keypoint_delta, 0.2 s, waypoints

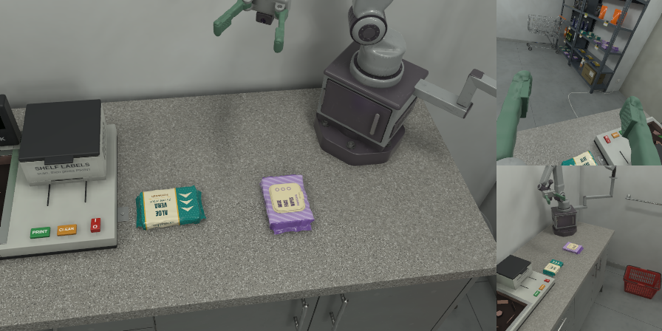R 31 593 797, -34 11 -93, -94 -1 34, 100. Camera 1953, 4 77 64, 100 -5 0

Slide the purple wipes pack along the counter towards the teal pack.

hold
